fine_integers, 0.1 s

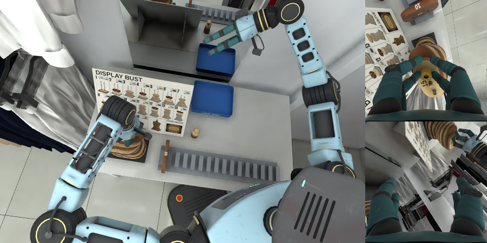R 585 -84 475, 23 74 -64, -52 65 56, 112, tips 19 -66 131, 19 66 131, -19 66 131, -19 -66 131. L 440 266 271, 0 1 -100, -65 76 1, 13, tips 18 15 131, 19 -14 131, -19 -18 132, -19 19 132. Base. Camera 203 226 1006, 28 -20 -94, -35 -93 9
58450,-8409,47498,-5644,24404,10163,11170,1857,-6594,13112,1857,6582,13116,-1857,6587,13114,-1857,-6587,13114,43957,26561,27102,-10892,29437,121,1289,1848,1474,13124,1857,-1435,13091,-1857,-1766,13211,-1857,1856,13203,0,0,0

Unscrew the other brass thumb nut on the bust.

58473,-8406,47484,-5646,24404,10166,11170,1857,-6583,13116,1857,6567,13123,-1857,6567,13122,-1857,-6567,13123,44980,25923,27037,-19799,24403,135,1421,1849,1512,13136,1857,-1533,13120,-1857,-1266,13111,-1857,1156,13103,-17,-6,4
